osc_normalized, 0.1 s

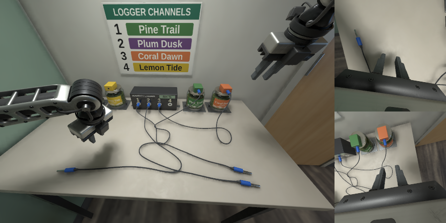R 505 -281 1094, 40 0 -92, 2 -100 0, 28. L 374 283 901, 14 35 -93, 93 -36 1, 28. Base. Camera 126 5 1232, 78 5 -63, 6 -100 0

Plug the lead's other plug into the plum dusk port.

[0.000, 0.000, 0.000, 0.000, 0.000, 0.000, 0.50, -0.082, 0.048, -0.003, 0.000, 0.004, 0.109, 0.50, 0.000, 0.000, 0.000]
